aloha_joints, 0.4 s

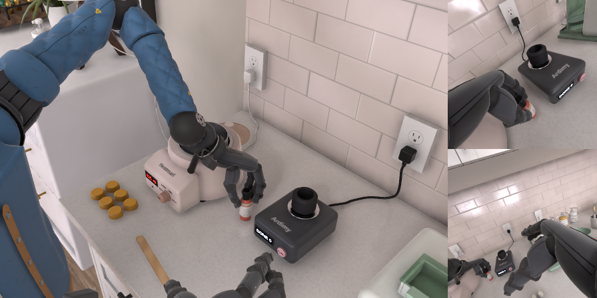R joints 43 34 -30 135 -127 61 -103, 428 -23 288, -3 87 -48, 97 14 19, 96, tips 17 -13 122, 29 106 124, 6 107 125, -18 107 121. L joints -47 115 20 127 34 -51 119, 457 360 59, 10 -18 -98, -87 -49 0, 22, tips 17 -27 124, 25 -67 125, 6 -64 125, -14 -60 121. Torso joints 415. Camera 453 -340 724, -5 80 -60, 100 6 0
[-0.818, 2.015, 0.355, 2.223, 0.593, -0.882, 2.085, 0.23, 0.017, -0.027, 0.124, 0.025, -0.067, 0.125, 0.006, -0.064, 0.125, -0.014, -0.060, 0.121, 0.747, 0.590, -0.531, 2.353, -2.218, 1.069, -1.798, 1.00, 0.017, -0.013, 0.122, 0.029, 0.106, 0.124, 0.006, 0.107, 0.125, -0.018, 0.107, 0.121, 0.415]

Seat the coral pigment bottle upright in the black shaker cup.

[-0.782, 2.011, 0.346, 2.233, 0.624, -0.888, 2.063, 0.06, 0.018, -0.038, 0.121, 0.024, -0.061, 0.123, 0.006, -0.061, 0.124, -0.014, -0.060, 0.121, 0.747, 0.590, -0.531, 2.354, -2.218, 1.069, -1.798, 1.00, 0.017, -0.013, 0.122, 0.029, 0.106, 0.124, 0.006, 0.107, 0.125, -0.018, 0.107, 0.121, 0.415]
